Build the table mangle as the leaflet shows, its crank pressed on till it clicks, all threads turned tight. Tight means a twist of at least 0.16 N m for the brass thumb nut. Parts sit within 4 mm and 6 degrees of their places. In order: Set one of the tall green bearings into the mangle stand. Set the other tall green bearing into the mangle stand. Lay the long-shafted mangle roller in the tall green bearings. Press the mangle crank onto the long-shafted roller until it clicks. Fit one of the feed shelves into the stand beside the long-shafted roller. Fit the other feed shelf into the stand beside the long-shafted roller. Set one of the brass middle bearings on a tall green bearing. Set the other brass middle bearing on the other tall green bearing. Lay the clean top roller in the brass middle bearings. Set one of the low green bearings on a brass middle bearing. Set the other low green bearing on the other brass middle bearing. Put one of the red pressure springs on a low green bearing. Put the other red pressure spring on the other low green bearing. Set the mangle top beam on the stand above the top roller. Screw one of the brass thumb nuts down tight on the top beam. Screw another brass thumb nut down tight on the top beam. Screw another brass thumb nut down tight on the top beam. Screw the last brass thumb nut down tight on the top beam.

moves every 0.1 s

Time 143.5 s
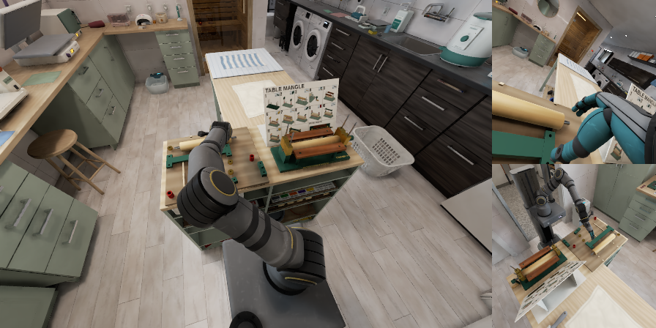C552 R469631397485596523516480597067t512499604i517579605m504579605e481567287 E487552

R440518539499473487500
R448517534499475488500e499539543
R458515527499478490500
R472518519499485494500
R483522512500492498500
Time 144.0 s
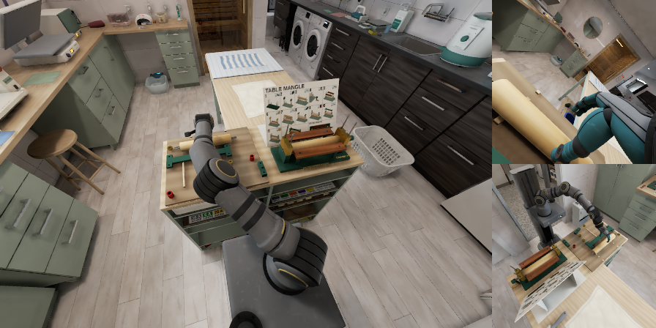C552 R447640410496599516477483596067t512499604i517579605m504579605e481584305 E487552

R493520507
R498512503
R500505501
hold
hold
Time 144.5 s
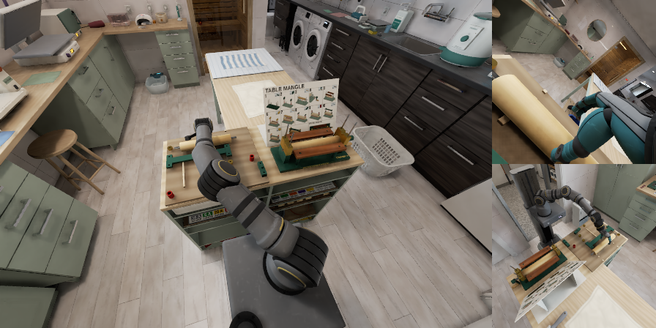C552 R445646412496599517475483595067t512499604i517579605m504579605e481588307 E487552

hold
R501512501t500505500i500496500m499495500
R502525501t500506500i500495500
R502533501500501500500m500495500
R501529500t500506500i500495500m500495500
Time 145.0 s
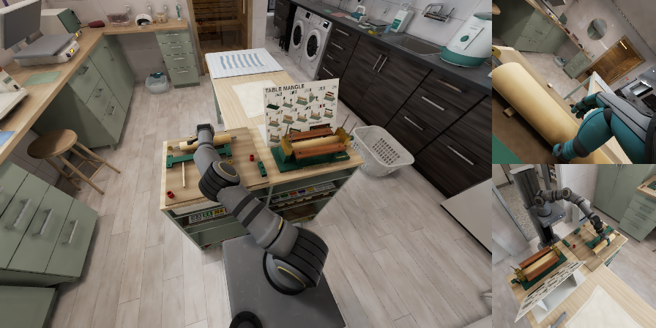C552 R445654412496599517475483595057t512504604i517574605m503574605e481591308 E487552

R501518500t500505500i500495500m500495500
R501508500t500505500m500495500
Rt500505500i500495500m500495500
Rt500505500i500495500m500495500
Rt500499500i500495500m500499500
Rt501505500i500497500m500499500
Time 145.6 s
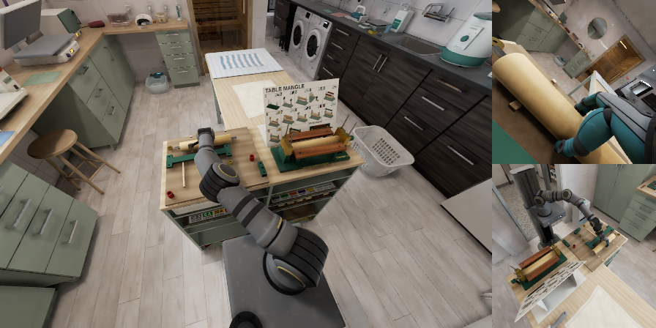C552 R445658412496598517476483595047t512508604i517567605m503568605e480594309 E487552

Rt501517498i500491499m500495499
Rt502528494i500485497m500492498
Rt502530493i500482496m500490497
R501496500t502530493i500481496m500488498
R501484500
R504469500i499481496
